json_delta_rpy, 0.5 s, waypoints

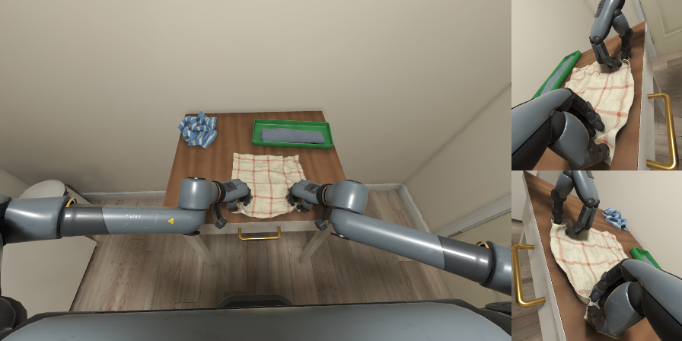R 432 -151 814, 4 2 -100, 77 64 4, 6, tips 18 39 120, 25 61 122, 6 64 123, -14 63 121. L 437 41 817, 3 -3 -100, -65 76 -4, 19, tips 17 -28 123, 25 -63 124, 6 -65 124, -14 -63 121. Base. Head -2 54. Camera 122 -2 1441, 59 -2 -81, -3 -100 0

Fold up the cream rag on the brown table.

{"right": {"position": {"x": 4.1, "y": 3.4, "z": -4.2}, "rotation": {"roll": 0.0, "pitch": 0.1, "yaw": 0.8}, "grip": 0.00, "thumb": {"thumb_x": -0.2, "thumb_y": 5.2, "thumb_z": -0.8}, "index": {"index_x": -0.1, "index_y": -4.2, "index_z": 0.1}, "middle": {"middle_x": 0.0, "middle_y": -3.4, "middle_z": -0.1}, "ring": {"ring_x": 0.1, "ring_y": -4.1, "ring_z": 0.0}}, "left": {"position": {"x": 4.4, "y": -3.5, "z": -2.2}, "rotation": {"roll": -0.3, "pitch": -0.1, "yaw": 0.1}, "grip": 0.05, "thumb": {"thumb_x": -0.1, "thumb_y": -6.9, "thumb_z": -0.1}, "index": {"index_x": -0.3, "index_y": 7.4, "index_z": 0.0}, "middle": {"middle_x": 0.0, "middle_y": 9.8, "middle_z": 0.1}, "ring": {"ring_x": 1.5, "ring_y": 11.3, "ring_z": -0.5}}, "base": {"forward": 0.2, "left": 0.0, "turn_left": 0.0}, "head": {"pan": -0.1, "tilt": 0.0}}
